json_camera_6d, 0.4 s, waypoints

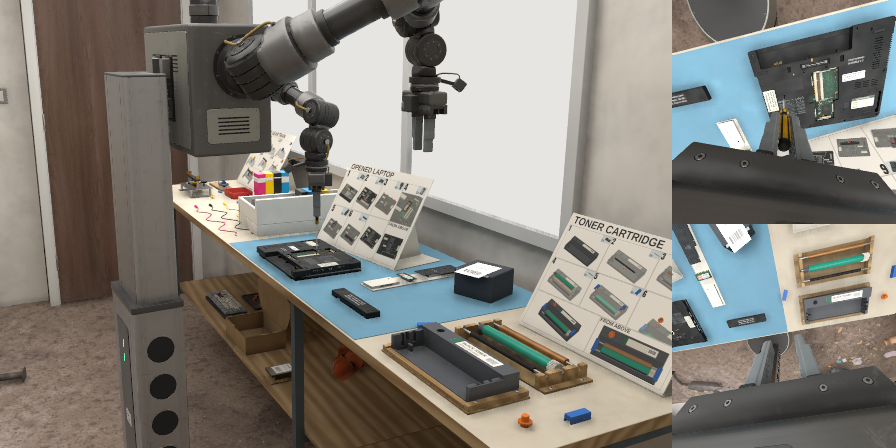R 194 -176 1617, 0 97 24, 48 21 -85, 30. L -56 -37 2114, 0 97 24, -2 -23 97, 14. Base. Camera 1457, 0 -97 -24
{"right": {"position": [0.194, -0.176, 1.617], "rotation": [0.879, -0.113, 0.464, 0.478, 0.211, -0.853], "gripper": 0.030}, "left": {"position": [-0.056, -0.037, 2.114], "rotation": [-1.000, 0.010, -0.021, -0.023, -0.235, 0.972], "gripper": 0.014}, "base": [0.000, 0.000, 0.000]}

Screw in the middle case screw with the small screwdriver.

{"right": {"position": [0.195, -0.176, 1.617], "rotation": [0.879, -0.114, 0.464, 0.478, 0.210, -0.853], "gripper": 0.030}, "left": {"position": [-0.104, -0.029, 2.146], "rotation": [-1.000, 0.006, -0.022, -0.023, -0.234, 0.972], "gripper": 0.000}, "base": [0.000, 0.000, 0.000]}
